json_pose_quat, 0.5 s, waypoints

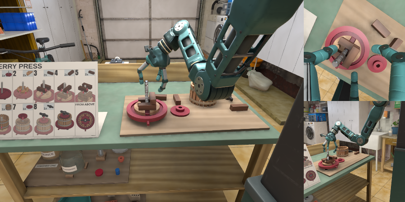R 514 121 161, 18 14 -97, -10 -98 -16, 86, tips 0 -51 152, 45 26 153, -44 26 152. Base. Camera -198 272 458, 86 -17 -47, -20 -98 0
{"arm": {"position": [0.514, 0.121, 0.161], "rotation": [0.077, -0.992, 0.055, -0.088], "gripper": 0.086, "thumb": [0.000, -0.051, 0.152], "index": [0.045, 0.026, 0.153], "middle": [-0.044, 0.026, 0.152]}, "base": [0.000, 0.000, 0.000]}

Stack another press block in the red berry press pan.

{"arm": {"position": [0.562, 0.023, 0.146], "rotation": [0.030, -0.990, 0.063, -0.119], "gripper": 0.061, "thumb": [0.000, -0.040, 0.152], "index": [0.034, 0.020, 0.152], "middle": [-0.034, 0.020, 0.152]}}
